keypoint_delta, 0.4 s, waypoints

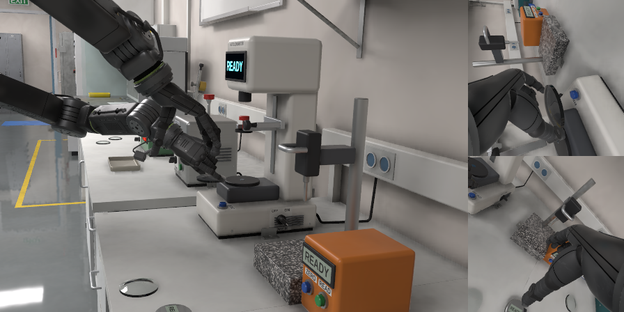R -81 147 799, 0 100 0, 95 0 32, 81, tips 13 -10 103, 18 89 104, 3 90 105, -11 90 102, -24 88 86. L -49 263 1101, 57 70 43, -61 2 79, 44, tips 11 -1 104, 13 -79 105, 5 -37 59, -8 -35 52, -18 -33 47. Camera 408, 1 19 98, 100 -3 0

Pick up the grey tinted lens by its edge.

R500500500501501500501501500 L550504570508500491497500501t502495500i500506500m500500501r500500500l500500500
